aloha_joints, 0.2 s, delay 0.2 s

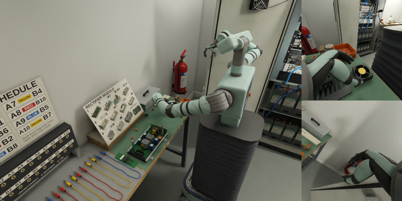R joints 133 134 -99 137 -121 102 -172, 297 -409 370, 0 0 -100, 98 -18 0, 39, tips 13 14 105, 20 64 106, 5 65 105. L joints 60 14 -59 50 146 -105 -11, 379 -23 40, -70 6 -71, 9 100 0, 57, tips 12 -4 105, 20 -74 106, 6 -74 106. Torso joints 322. Base. Camera -119 1124 995, 45 -69 -57, -85 -53 -4
[1.046, 0.237, -1.035, 0.867, 2.544, -1.835, -0.186, 0.71, 0.012, -0.004, 0.105, 0.020, -0.074, 0.106, 0.006, -0.074, 0.106, 2.326, 2.331, -1.727, 2.398, -2.104, 1.784, -2.999, 0.48, 0.013, 0.014, 0.105, 0.020, 0.064, 0.106, 0.005, 0.065, 0.105, 0.322, 0.000, 0.000, 0.000]

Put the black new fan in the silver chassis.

[1.002, 0.226, -1.040, 0.864, 2.500, -1.805, -0.227, 0.78, 0.012, -0.002, 0.105, 0.020, -0.077, 0.106, 0.006, -0.077, 0.106, 2.326, 2.330, -1.727, 2.397, -2.104, 1.784, -2.999, 0.48, 0.013, 0.013, 0.105, 0.020, 0.064, 0.106, 0.005, 0.064, 0.105, 0.322, 0.000, 0.000, 0.000]
